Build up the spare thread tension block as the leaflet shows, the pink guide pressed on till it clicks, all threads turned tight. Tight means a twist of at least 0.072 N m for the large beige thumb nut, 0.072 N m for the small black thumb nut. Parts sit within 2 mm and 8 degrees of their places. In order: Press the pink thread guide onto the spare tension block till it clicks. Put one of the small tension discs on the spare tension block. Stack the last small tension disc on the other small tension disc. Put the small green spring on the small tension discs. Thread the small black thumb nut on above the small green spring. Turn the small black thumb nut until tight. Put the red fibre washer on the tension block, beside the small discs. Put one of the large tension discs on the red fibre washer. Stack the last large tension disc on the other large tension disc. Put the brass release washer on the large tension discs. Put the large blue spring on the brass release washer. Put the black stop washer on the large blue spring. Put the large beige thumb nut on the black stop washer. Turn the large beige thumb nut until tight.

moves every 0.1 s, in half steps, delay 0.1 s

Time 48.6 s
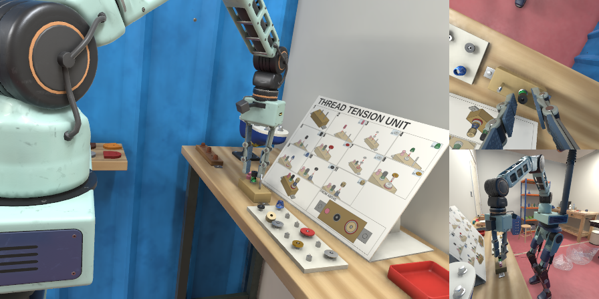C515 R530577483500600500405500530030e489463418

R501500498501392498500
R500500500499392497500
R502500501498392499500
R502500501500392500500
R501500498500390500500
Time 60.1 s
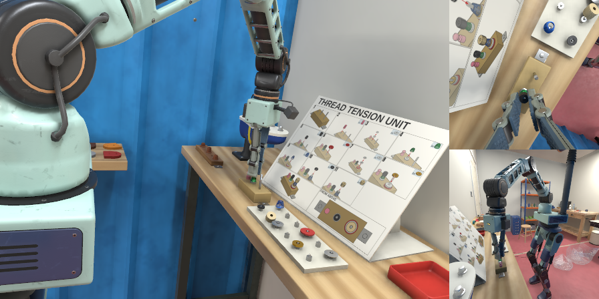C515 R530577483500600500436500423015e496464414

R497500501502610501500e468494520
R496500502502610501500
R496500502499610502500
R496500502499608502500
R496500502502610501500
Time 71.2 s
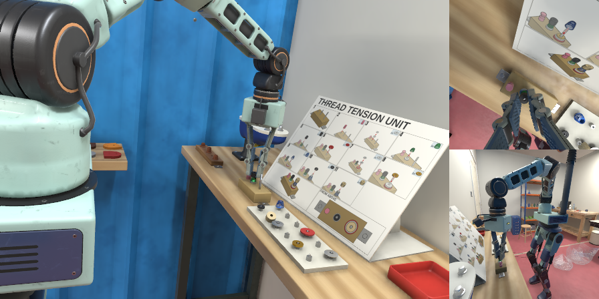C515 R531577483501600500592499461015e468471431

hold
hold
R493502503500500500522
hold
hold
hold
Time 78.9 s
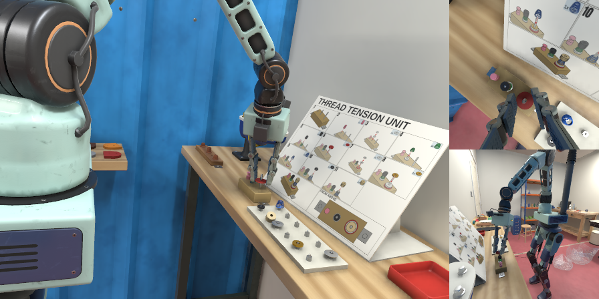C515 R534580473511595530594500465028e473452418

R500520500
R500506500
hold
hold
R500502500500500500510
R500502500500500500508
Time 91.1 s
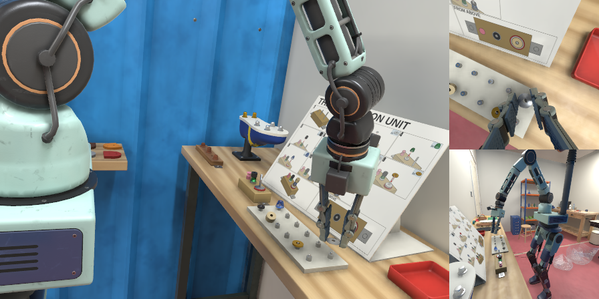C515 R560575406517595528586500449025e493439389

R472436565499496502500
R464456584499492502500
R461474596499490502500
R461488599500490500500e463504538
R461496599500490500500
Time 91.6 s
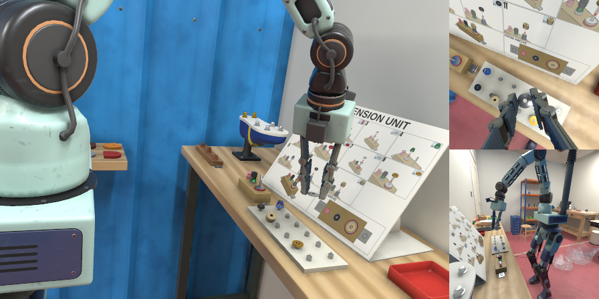C515 R552563429514595527589500455025e479436395

R459498600502490501500
R460500598502492501500
R460500598503492499500
R460504598501492498500
R459508595500494500500
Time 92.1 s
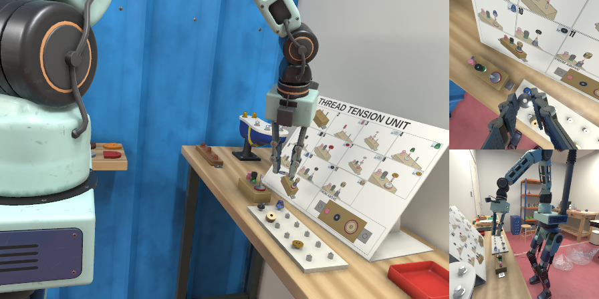C515 R541564456512595529593500462025e471440406

R462514587502496501500
R471522574503496499500
R482528546
R491530521
R498520506
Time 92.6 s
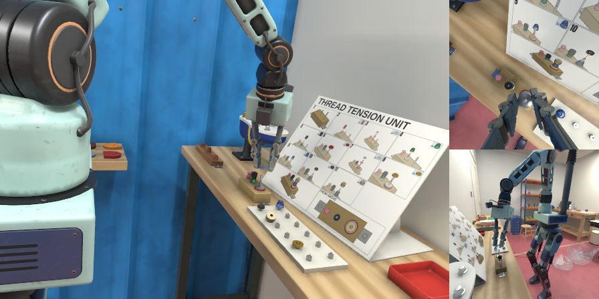C515 R534570473511595529594500465025e469447415

hold
R500500500500498500500
hold
R500500500
R500502500
R500506500
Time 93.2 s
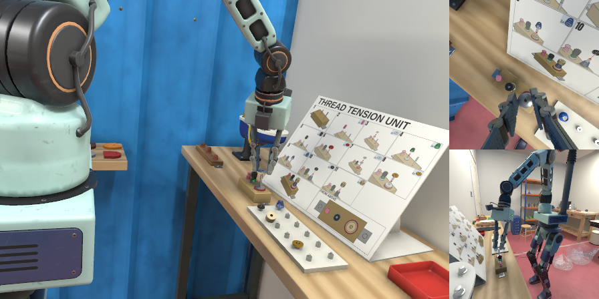C515 R534571473511595530594500465025e470447415

R500512500
R500518500
R500514500
hold
hold
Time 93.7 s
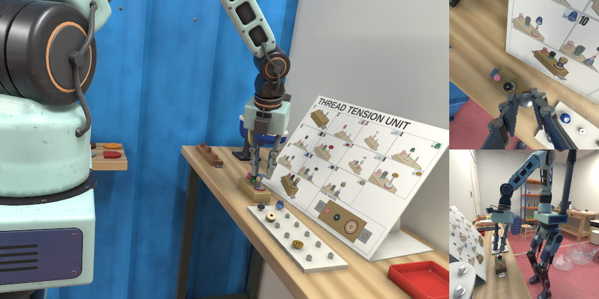C515 R534574473511595530594500465025e471449416

R500512500
R500528500
R500534500
R500530500
R500518500
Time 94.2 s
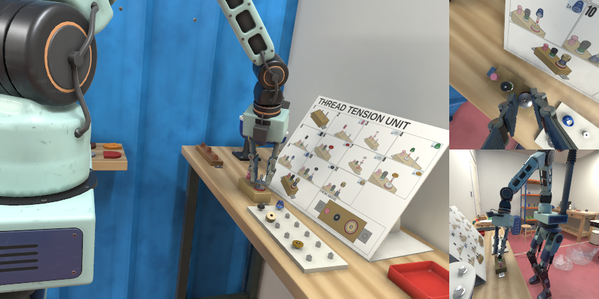C515 R534580473511595530594500465025e473452417

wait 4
R500500500500500500510
R500500500500500500507
hold
hold
hold
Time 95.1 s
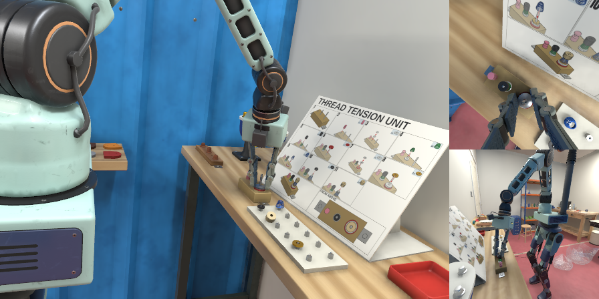C515 R534581473511595530594500465025e474452418

hold
hold
hold
R500484500
R500456500
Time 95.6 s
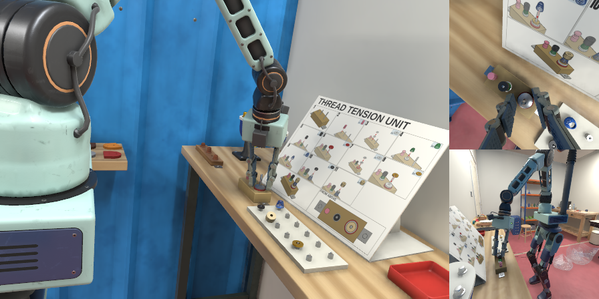C515 R534580473511595530594500465032e473451417

R502434482
R511430454500496500500e482456462
R517442427499494502500e493454452
R521464406e509458446
R523484396e517462444
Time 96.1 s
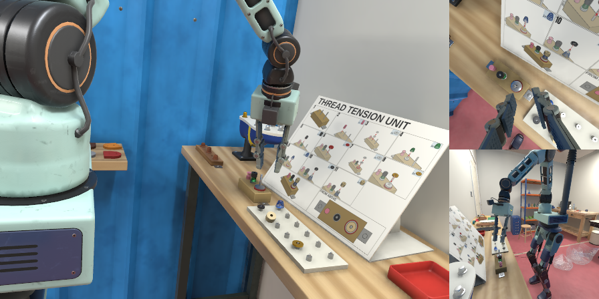C515 R537564458510595530595500468032e471440406

R523494388497500501500
R523500391497502501500
R522504393
R524510394500504500500
R524520394
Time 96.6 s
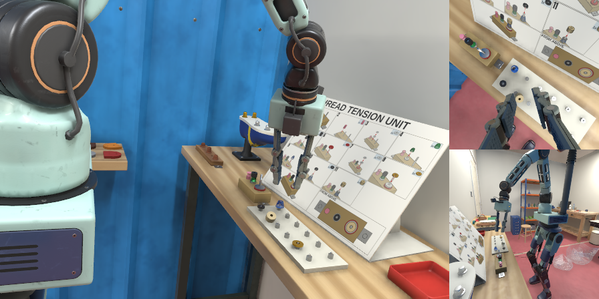C515 R543564428511595530594500466032e477433392

R521536406498504499500
R516552424
R511556450
R506552476500498500500
R502536494
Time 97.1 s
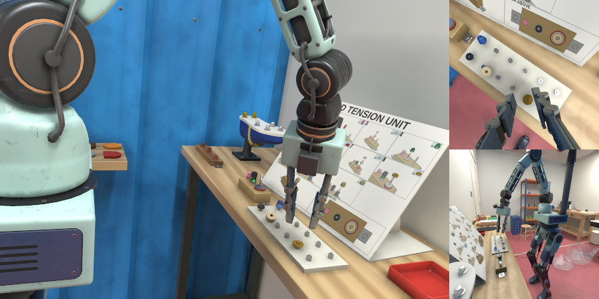C515 R547577410511595530594500465032e490437387

hold
hold
R500500500
hold
hold
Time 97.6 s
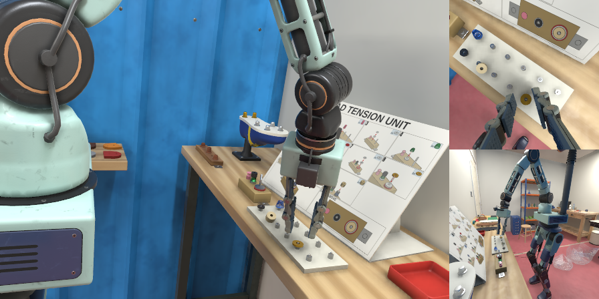C515 R547579410511595530594500465032e491438387

R500518500
R500536500
R500530500
R500516500
hold
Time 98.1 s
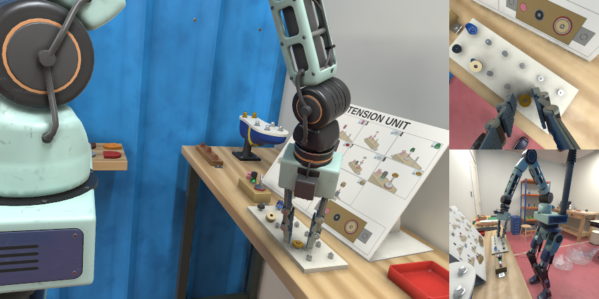C515 R546585410511595530594500465032e496441388

hold
hold
hold
R500500500500500500468
hold
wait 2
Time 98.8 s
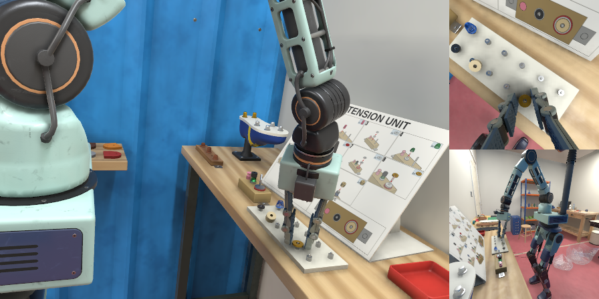C515 R546585410511595530594500465022e496441388

hold
hold
R500484500
R499458502500502500500
R496434514499504502500
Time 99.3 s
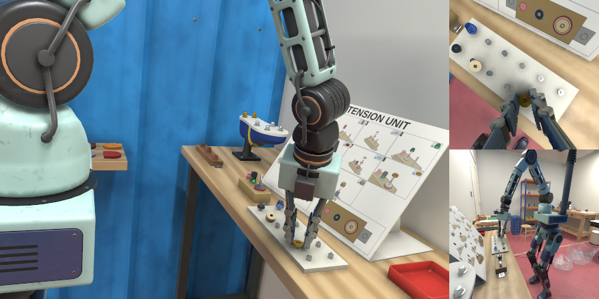C515 R547581410511595530594500465021e493439387

R489420536499504502500
R487428561
R483446584e443488529
R479468598499496502500
R477484604
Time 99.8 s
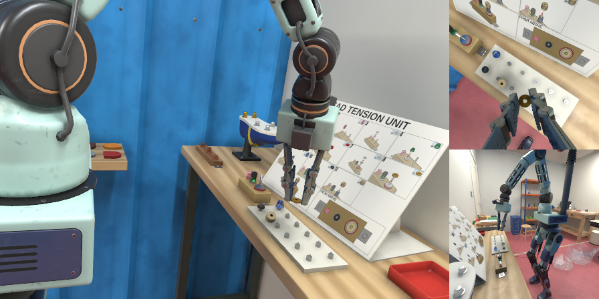C515 R543565426511595529593500463021e477433393

R478492607500496500500
R479498606
R479502606
R477504604503500499500
R478510600
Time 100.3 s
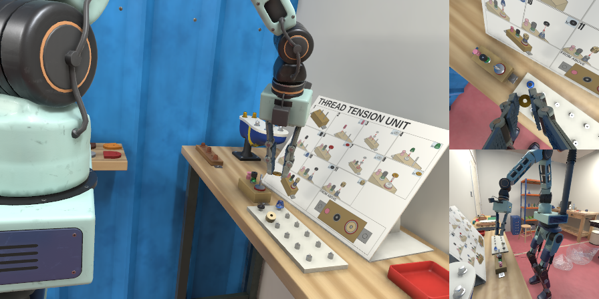C515 R538564455510596528594500466021e470440406

R481516591503502499500
R487524568
R493532536
R498528513
R501514503
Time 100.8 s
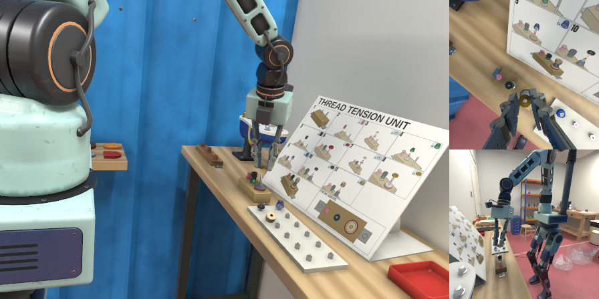C515 R534570473511595529594500465021e469448415

hold
hold
hold
hold
R500504500
R500512500
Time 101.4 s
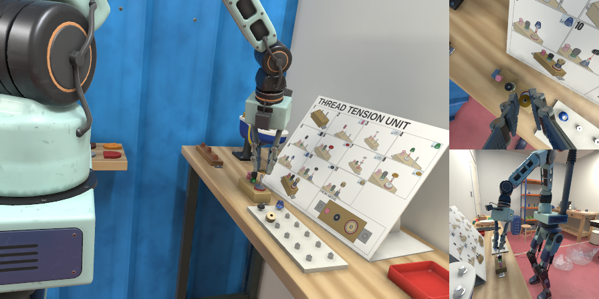C515 R534572473511595529594500465021e470448415

R500520500
hold
hold
R501500498
hold
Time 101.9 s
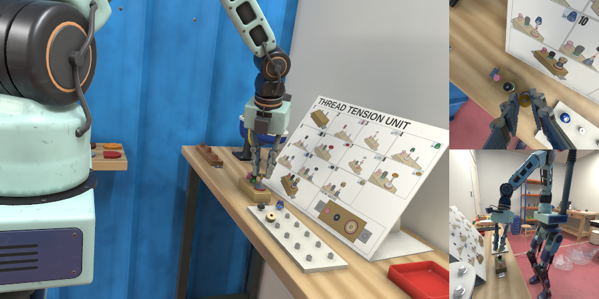C515 R534574473511595529594500465021e471449416

R500504500
R500512500
R500522500
R500528500
R499526502
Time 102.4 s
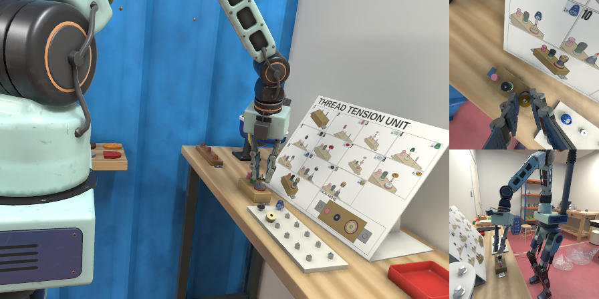C515 R534578473511595529594500465021e473451417

R500514500
R500504500
hold
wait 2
R500502500500500500510
R500502500500500500507
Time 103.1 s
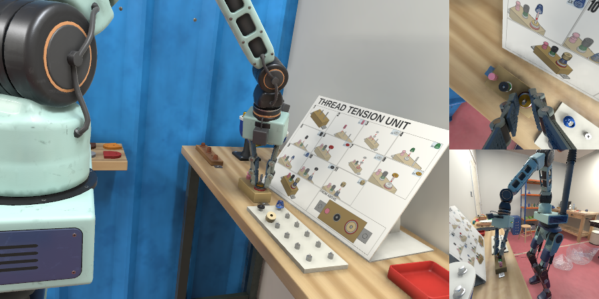C515 R534580473511595529594500465021e473452418

hold
hold
R500494500
R500474500
R502454497
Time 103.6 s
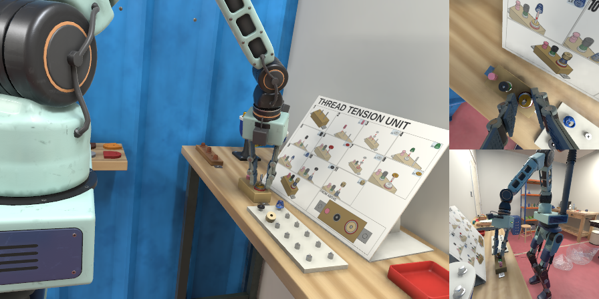C515 R534579473511595529594500465028e472451417

R511446476
R522450455e497468467
R535472435503500499500e516474465
R540502428e531484468
R536530438e542498480
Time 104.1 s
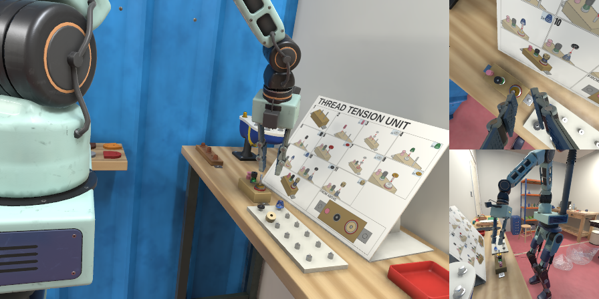C515 R540569462511595530594500465028e474443408

R522546459500500500500
R510546480
R503538492
R501522498
hold
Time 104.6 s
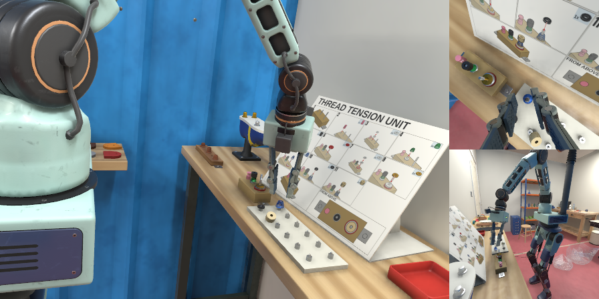C515 R544579454511595530594500465028e482447408

hold
hold
R501518498
R503534499
R503530499
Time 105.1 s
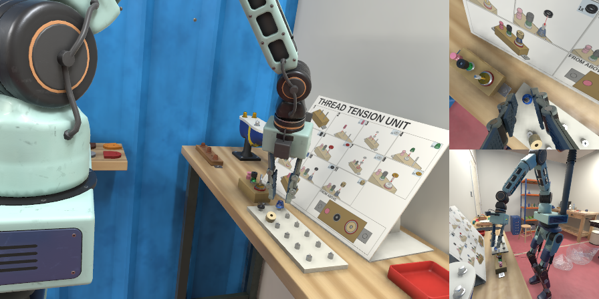C515 R544583454511595530594500465028e484449409

R500514500
hold
R500502500
hold
hold
R500500500500500500472
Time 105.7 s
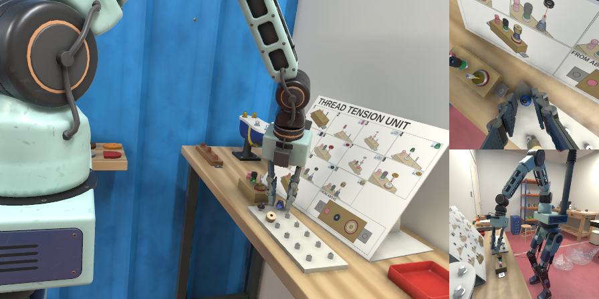C515 R544585454511595530594500465028e486450409

hold
hold
hold
hold
hold
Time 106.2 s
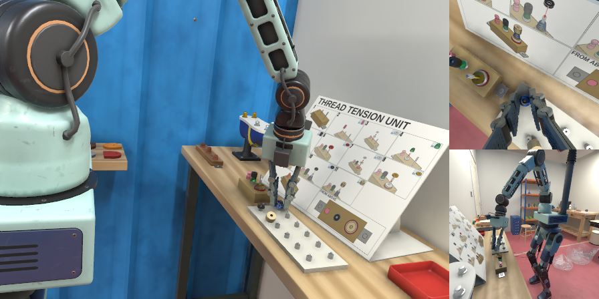C515 R544585454511595530594500465019e486450409

R500496500
R498476499
R497450501
R495430508500504500500
R487424523500506500500
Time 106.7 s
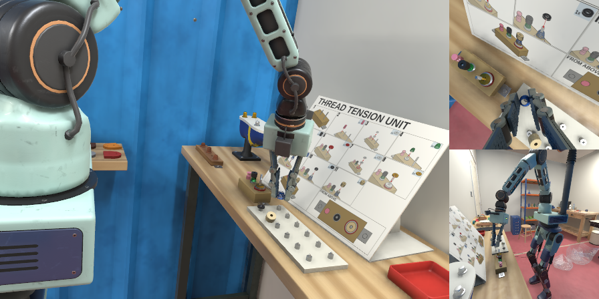C515 R544575454512594531593500464019e480445407

R474438547500502500500
R463464564500498500500
R463490571500496500500
R466508564
R479522539500498500500
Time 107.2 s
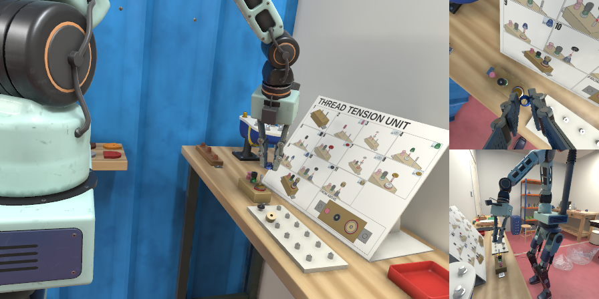C515 R535567470512595530593500464019e469445412

R491526518
R498518506
hold
hold
hold
R500502500
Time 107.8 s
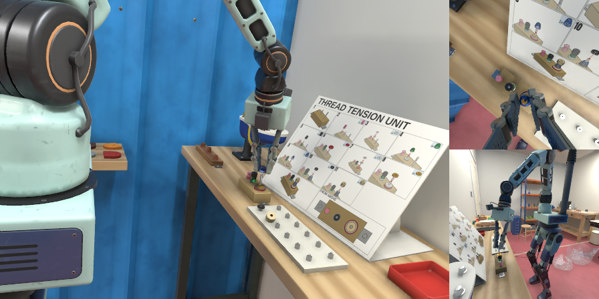C515 R534571473512594531594500465019e470447414

R500506500
R500514500
R501520498
R501524498
R500524500
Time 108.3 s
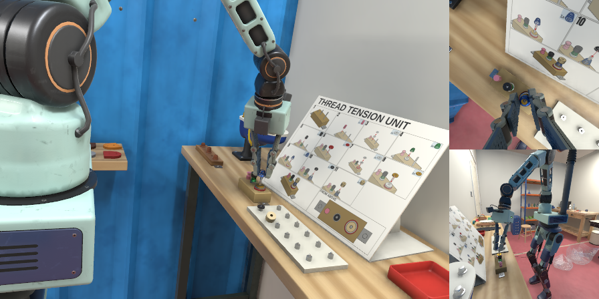C515 R534575472512595531594500465019e472449415

R499524502
R500522500
R500514500
hold
R500500500
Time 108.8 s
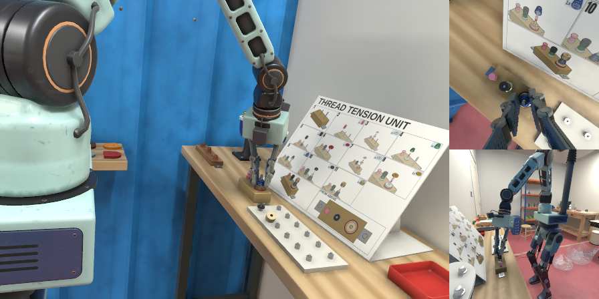C515 R534579473512595531594500465019e474451416

hold
R500500500500500500510
R500500500500500500507
hold
hold
R500496500
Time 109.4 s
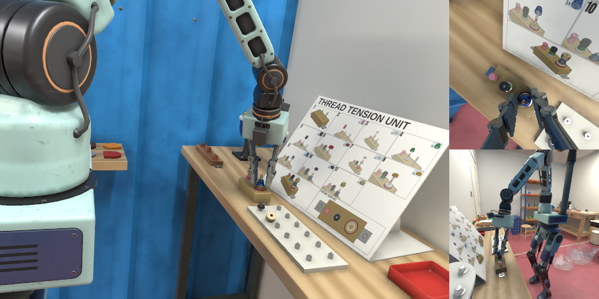C515 R534579473512595531594500465026e474451416

R500474500
R499454494
R496448469500498500500
R498456441
R497478421e495462456
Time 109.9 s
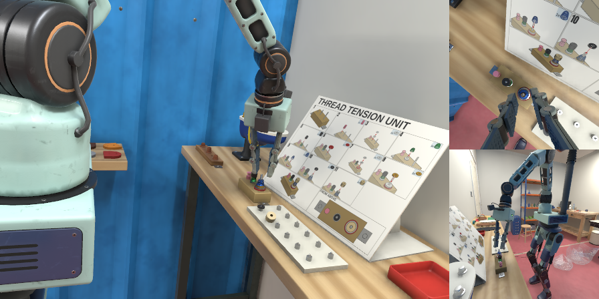C515 R534569466512594531594500466026e471443409

R498504415499502502500e506472461
R498530430
R498546451
R499548476
R501540491
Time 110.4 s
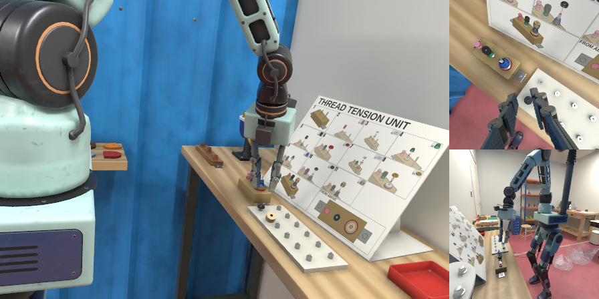C515 R533576450511595531594500465026e477440403

R501522498
hold
hold
hold
hold
R500518500
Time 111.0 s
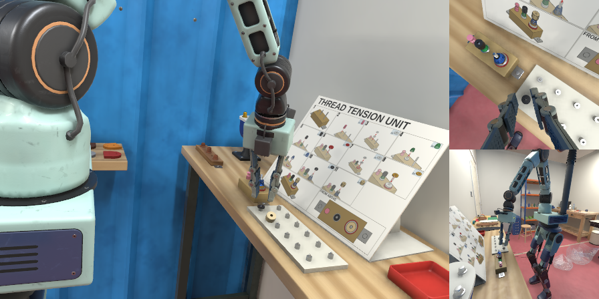C515 R533579450511595530594500465026e478442404

R500536500
R500532500
R500516500
hold
hold
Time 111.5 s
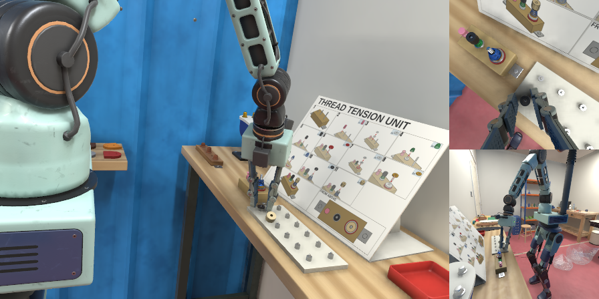C515 R533585450511595530594500465026e482445406

hold
R500500500500500500474
hold
hold
hold
hold
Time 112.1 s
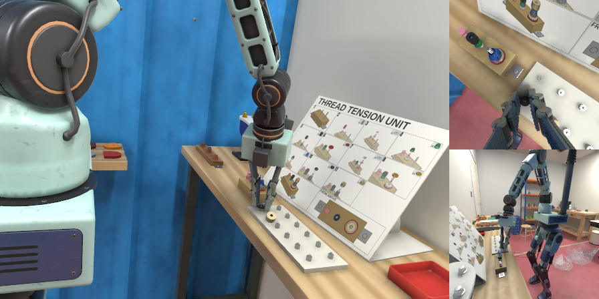C515 R533585450511595530594500465017e482445405

hold
R500486500
R500462500
R498438506
R497422519500502500500
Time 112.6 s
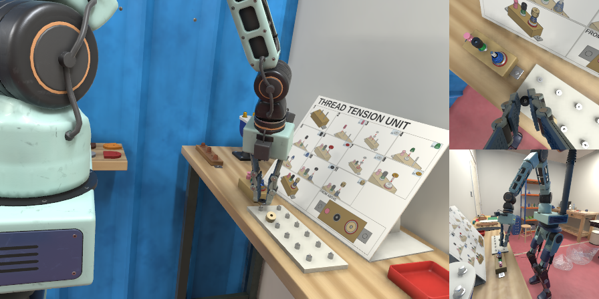C515 R533577450511595531594500465017e477441404

R501428542
R503450569
R505480584
R504500582498498499500
R503514562
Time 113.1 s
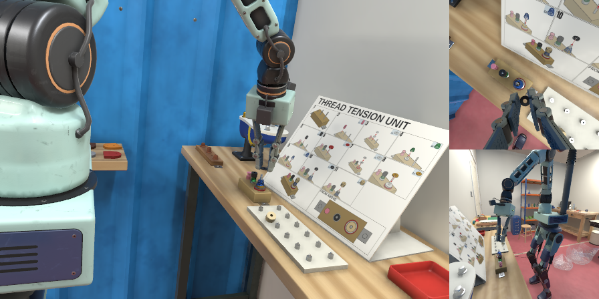C515 R534567468511595529594500465017e468443411

R503526535503498499500
R500524514
R501510503
hold
hold
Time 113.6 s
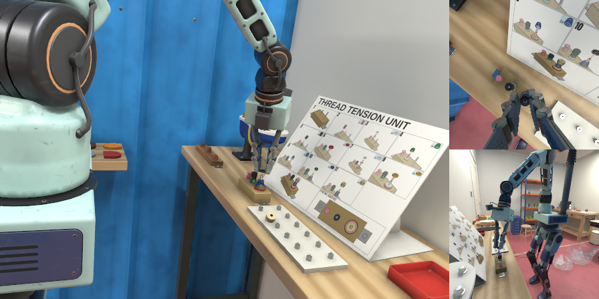C515 R534571473511595530594500465017e470447414

hold
R502502501
R502506501
R500514500
R500520500
R500514500
hold
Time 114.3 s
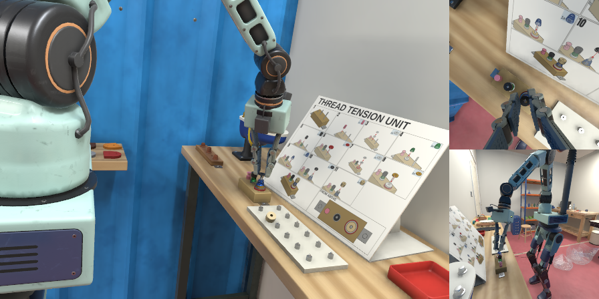C515 R534574473511595530594500465017e472449415

hold
hold
hold
R500508500
R500514500
R502512501
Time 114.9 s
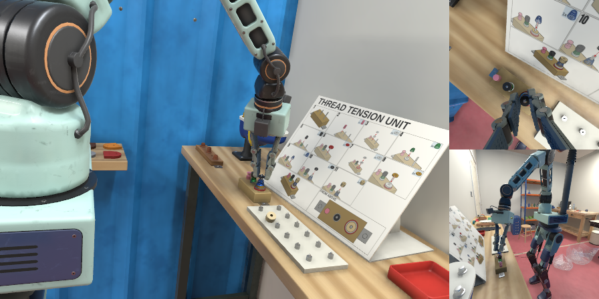C515 R534576473511595530594500465017e472449415

hold
R500500500
hold
R500500500500500500511
hold
hold
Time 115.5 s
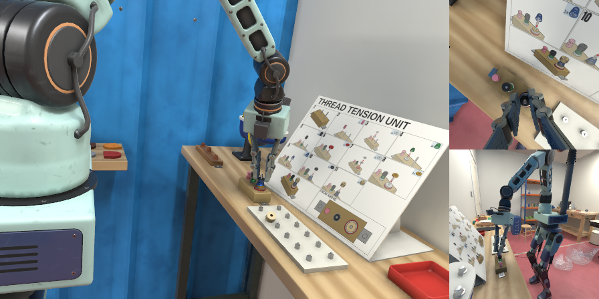C515 R534576473511595530594500465024e472450416

hold
R501496498
R502478494500496500500
R501460484502492501500
R503460454504484501500
